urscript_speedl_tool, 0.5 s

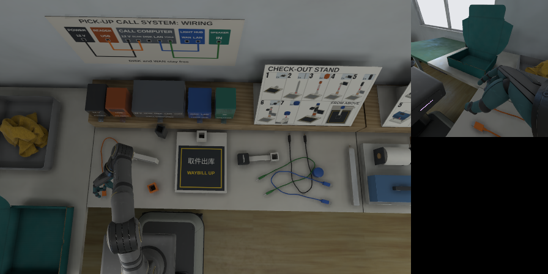R -386 1154 29, 7 77 -64, -99 0 -11, 32, tips 13 8 105, 13 69 105, 5 37 62. Base. Camera 1314, 0 98 22, 100 0 0

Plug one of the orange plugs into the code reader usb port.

speedl(in_tool([-0.194, -0.016, 0.055, 0.00, 0.00, 0.00]), a=5)
rq_move(190)
set_thumb([0.000, 0.009, 0.000])
set_index([0.000, -0.006, 0.000])
set_middle([0.000, 0.000, -0.001])
set_base([0.000, 0.000, 0.000])
